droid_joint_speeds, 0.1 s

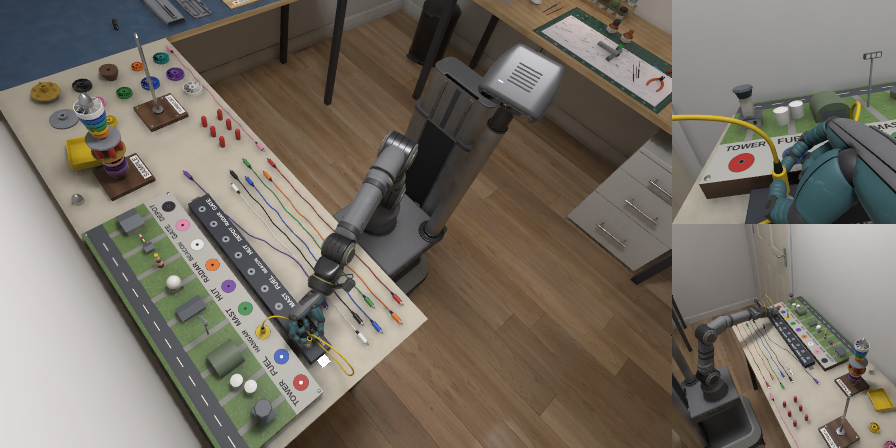R joints -23 9 -2 96 14 14 51, 577 241 56, 31 74 -59, 92 -39 0, 2, tips 14 29 90, 16 49 92, 6 38 53. Torso joints 231. Base. Camera 805 411 987, -43 -33 -84, -75 65 13

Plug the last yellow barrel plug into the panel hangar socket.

[0.00, 0.02, 0.00, 0.02, 0.00, 0.00, 0.00, 1.00, 0.000, 0.000, 0.000, 0.000, 0.000, 0.000, 0.000, 0.000, 0.000, 0.000, 0.000, 0.000, 0.00]
